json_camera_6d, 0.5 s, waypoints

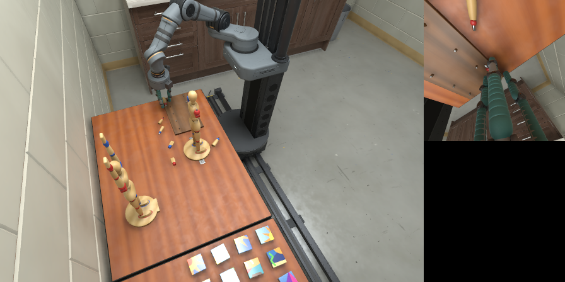R -259 -214 1287, -4 51 86, -91 33 -24, 48. Base. Camera 920, 0 -61 -79
{"arm": {"position": [-0.259, -0.214, 1.287], "rotation": [0.407, 0.793, -0.453, -0.912, 0.329, -0.244], "gripper": 0.048}, "base": [0.000, 0.000, 0.000]}

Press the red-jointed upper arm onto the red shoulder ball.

{"arm": {"position": [-0.258, -0.214, 1.287], "rotation": [0.408, 0.793, -0.453, -0.912, 0.330, -0.244], "gripper": 0.000}, "base": [0.000, 0.000, 0.000]}
